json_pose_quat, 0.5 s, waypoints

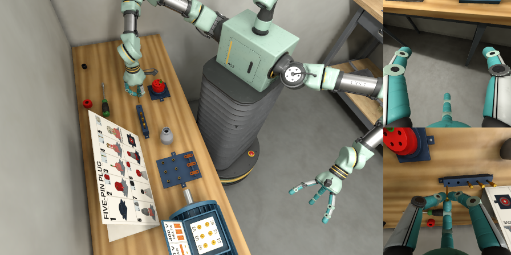R 477 -271 135, 1 0 -100, 86 50 1, 4, tips 0 -10 146, 9 4 146, -9 5 146. L 296 575 68, 76 3 -65, 24 -94 24, 142, tips 0 82 147, 71 -41 147, -71 -41 147. Base. Camera 849 401 992, -42 -36 -84, -72 70 6
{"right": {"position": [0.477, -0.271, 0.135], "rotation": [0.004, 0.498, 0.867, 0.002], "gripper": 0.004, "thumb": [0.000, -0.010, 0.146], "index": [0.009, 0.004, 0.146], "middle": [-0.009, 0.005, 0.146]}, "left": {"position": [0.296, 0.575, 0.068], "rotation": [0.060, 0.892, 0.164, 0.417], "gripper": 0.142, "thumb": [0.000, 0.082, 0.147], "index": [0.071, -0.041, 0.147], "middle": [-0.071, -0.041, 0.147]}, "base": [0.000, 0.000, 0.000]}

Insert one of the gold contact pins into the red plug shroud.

{"right": {"position": [0.371, -0.310, 0.170], "rotation": [0.003, 0.501, 0.865, 0.001], "gripper": 0.000, "thumb": [0.000, -0.001, 0.141], "index": [-0.005, -0.004, 0.137], "middle": [0.004, -0.002, 0.138]}, "left": {"rotation": [0.060, 0.892, 0.163, 0.417]}}
